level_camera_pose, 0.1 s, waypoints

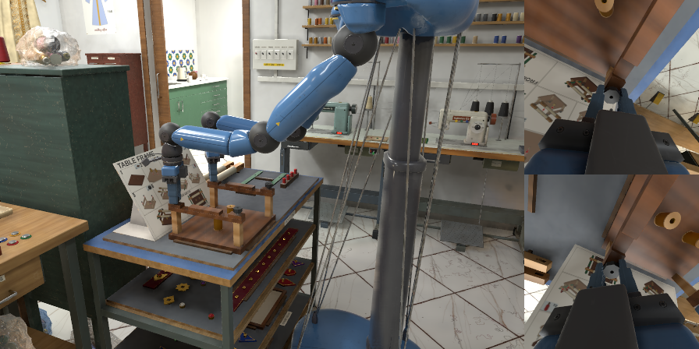R -196 497 1525, 0 100 0, 24 1 -97, 28. L -298 496 1286, 0 100 0, -9 0 -100, 28. Base. Camera 1436, 0 30 95, 100 0 0
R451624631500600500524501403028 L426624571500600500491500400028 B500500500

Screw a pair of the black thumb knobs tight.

R451624631500600500525500403038 L425624572500600500492500400038
